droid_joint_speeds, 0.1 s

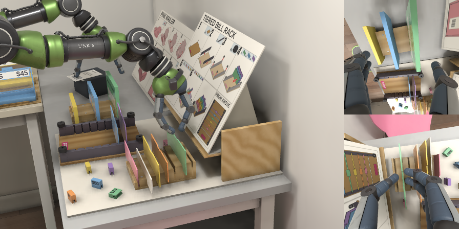R joints -9 25 60 -31 -49 -162, 674 -215 138, 0 -34 -94, -100 4 -2, 11, tips 0 -15 145, 12 14 147, -12 14 147. L joints 6 3 96 16 -62 154, 551 246 165, 0 0 -100, 96 -28 0, 126, tips 0 75 145, 12 -74 146, -12 -74 147. Torso joints 805. Base. Camera 352 -1324 691, 25 88 -41, 95 -29 -5

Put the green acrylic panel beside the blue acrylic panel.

[-0.01, 0.21, -0.45, -0.03, 0.01, 0.02, 0.91, 0.000, 0.000, 0.000, 0.000, 0.000, 0.000, 0.000, 0.000, 0.000, 0.00, 0.00, 0.00, 0.00, 0.00, 0.00, 0.00, 0.000, 0.000, 0.000, 0.000, 0.000, 0.000, 0.000, 0.000, 0.000, 0.000, 0.000, 0.000, 0.00]
